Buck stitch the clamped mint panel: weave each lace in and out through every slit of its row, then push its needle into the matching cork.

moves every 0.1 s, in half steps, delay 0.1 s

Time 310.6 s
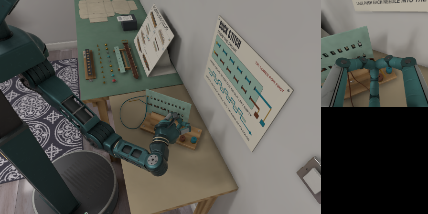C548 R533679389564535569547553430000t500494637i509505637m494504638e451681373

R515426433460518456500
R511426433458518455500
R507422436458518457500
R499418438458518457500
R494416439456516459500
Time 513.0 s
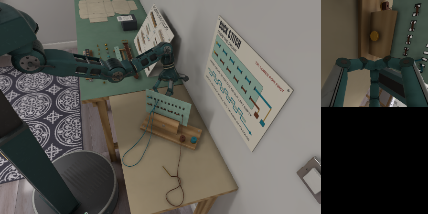C548 R515699442482566427436436458000t500495636i507504636m489506636e456662448

R514550556562502484500
R510548553560500484500
R507546551558500484500
R501540544554502488500
R498534536545502489500
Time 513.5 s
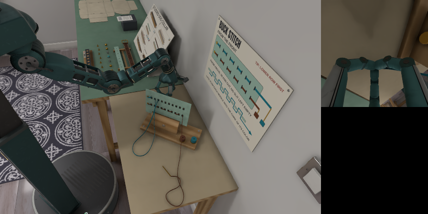C548 R519712459494596473429477433000t500495636i507504636m489506636e452673439

R497532526533502491500
R498532516523500494500
R499530508
R498528502
R498518500
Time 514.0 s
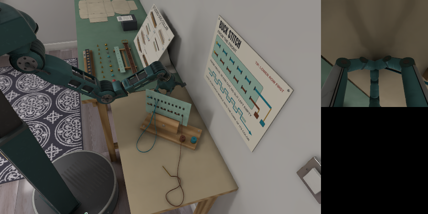C548 R519721466500600500428500431000t500495636i507504636m489506636e446681433

hold
hold
R500500500
hold
hold
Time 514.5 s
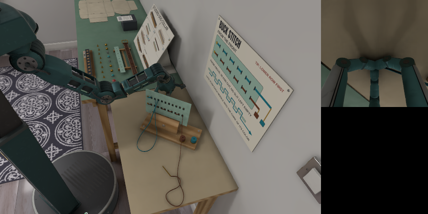C548 R519723466500600500428500431000t500495636i507504636m489506636e445682433

hold
hold
hold
hold
hold
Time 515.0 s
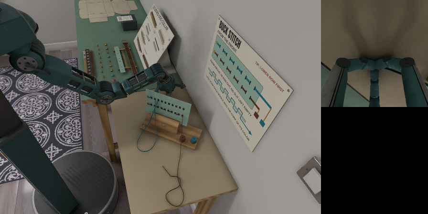C548 R519723466500600500428500431000t500495636i507504636m489506636e445682433

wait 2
Rt500509492i488493489m514492489
Rt500500497i496498495m506496495
Rt500491500i505503499m498501499
Rt500488501i507504501m496502501
Rt500488502m495503502
Rt500495500m497502501
hold
